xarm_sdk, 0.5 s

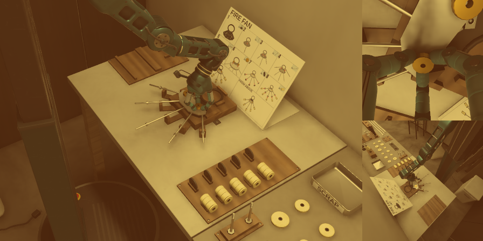R 447 46 63, 0 -1 -100, 95 31 0, 20, tips 0 -18 152, 16 9 151, -15 9 151. Base. Camera 14 -1200 1324, 20 67 -71, 96 -27 1
arm.set_servo_cartesian([446.6, 46.0, 63.2, -179.9, 0.5, 107.9])
arm.set_gripper_position(113)
arm.move_thumb(0.0, -18.4, 151.8)
arm.move_index(16.0, 9.3, 150.8)
arm.move_middle(-15.2, 8.8, 151.3)
base.move(0.0, 0.0, 0.0)

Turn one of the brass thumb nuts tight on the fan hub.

arm.set_servo_cartesian([447.4, 46.0, 62.2, -180.3, 0.1, 38.3])
arm.set_gripper_position(30)
arm.move_thumb(0.0, -2.3, 143.9)
arm.move_index(-2.8, -2.7, 139.1)
arm.move_middle(4.7, -3.2, 139.4)
base.move(-0.1, 0.0, 0.0)
